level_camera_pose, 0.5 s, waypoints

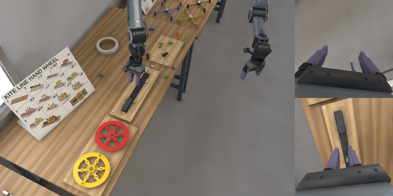R -77 1172 965, -9 98 -18, -89 0 45, 27. L 597 1238 1063, 0 100 0, 94 0 34, 94. Base. Camera 2097, 0 81 59, 100 0 0
R481793491491598482411500545027 L649809516500600500594500534094 B500500500

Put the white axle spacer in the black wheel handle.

R502803537498600497414500552027
